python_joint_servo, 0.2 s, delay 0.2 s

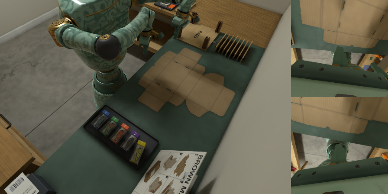R joints 112 4 -93 109 132 -101 109, 342 53 152, 0 0 -100, 45 -89 0, 0. L joints 76 59 -50 120 146 -132 109, 414 251 172, -4 -19 -98, 3 -98 19, 0. Torso joints 291. Base. Camera 817 -555 817, -35 45 -82, 79 62 0
right.servo_j([1.950, 0.064, -1.629, 1.900, 2.308, -1.760, 1.897])
right.gripper.move(0.000)
left.servo_j([1.327, 1.026, -0.879, 2.088, 2.540, -2.300, 1.905])
left.gripper.move(0.000)
torso.move(0.291)
base.move(0.000, 0.000, 0.000)

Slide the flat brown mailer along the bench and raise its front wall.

right.servo_j([1.879, 0.070, -1.600, 1.916, 2.275, -1.819, 1.660])
left.servo_j([1.234, 0.728, -0.824, 1.782, 2.325, -2.249, 1.788])
